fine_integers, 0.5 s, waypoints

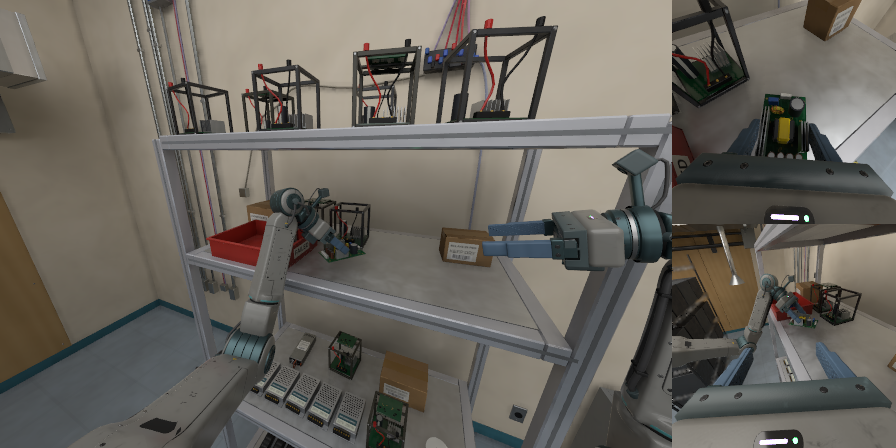R 556 -69 1545, 24 93 -27, 97 -25 0, 90. L 724 275 1409, 54 -46 -70, -65 -76 0, 67. Camera 143 36 1680, 88 37 -31, 39 -92 0
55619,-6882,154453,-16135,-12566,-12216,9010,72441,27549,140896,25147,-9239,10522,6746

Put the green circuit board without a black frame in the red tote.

55589,-6726,154460,-16143,-12575,-12211,9010,62612,44838,148520,26947,-5378,11827,5745
